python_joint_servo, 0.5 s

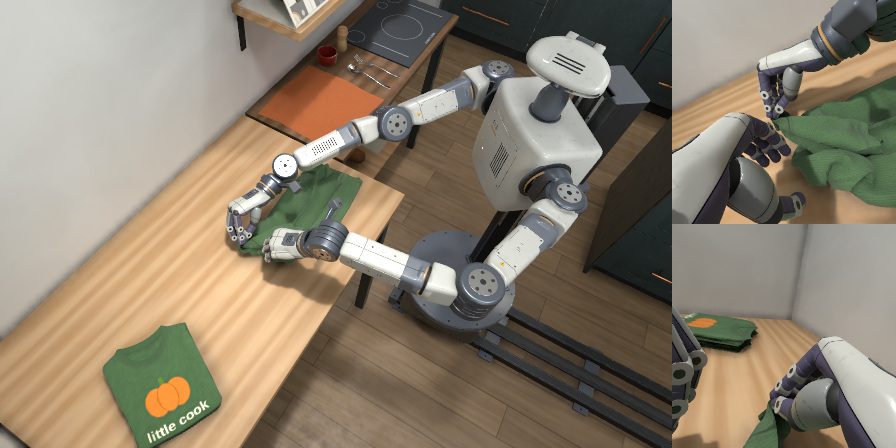R joints 85 -14 -142 8 -154 -21 -39, 830 111 871, 24 62 -75, 88 19 43, 0, tips 14 41 124, 20 47 125, 3 50 126, -13 47 121, -28 49 109. L joints 92 38 -90 70 96 -51 5, 711 176 895, -3 -16 -99, -89 46 -5, 44, tips 15 -18 124, 21 -76 125, 4 -76 125, -12 -77 121, -28 -79 109. Torso joints 561. Base. Camera 754 777 1917, -14 -54 -83, -99 16 7
right.servo_j([1.476, -0.241, -2.480, 0.147, -2.696, -0.374, -0.685])
right.gripper.move(0.000)
right.move_thumb(0.014, 0.041, 0.124)
right.move_index(0.020, 0.047, 0.125)
right.move_middle(0.003, 0.050, 0.126)
right.move_ring(-0.013, 0.047, 0.121)
right.move_little(-0.028, 0.049, 0.109)
left.servo_j([1.602, 0.668, -1.567, 1.225, 1.681, -0.899, 0.093])
left.gripper.move(0.044)
left.move_thumb(0.015, -0.018, 0.124)
left.move_index(0.021, -0.076, 0.125)
left.move_middle(0.004, -0.076, 0.125)
left.move_ring(-0.012, -0.077, 0.121)
left.move_little(-0.028, -0.079, 0.109)
torso.move(0.561)
base.move(0.000, 0.000, 0.000)

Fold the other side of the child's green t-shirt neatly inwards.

right.servo_j([1.474, -0.243, -2.483, 0.140, -2.698, -0.376, -0.682])
right.move_thumb(0.019, 0.068, 0.110)
right.move_index(0.019, 0.032, 0.117)
right.move_middle(0.005, 0.040, 0.121)
left.servo_j([1.605, 0.651, -1.590, 1.238, 1.629, -0.887, 0.174])
left.move_thumb(0.015, -0.017, 0.124)
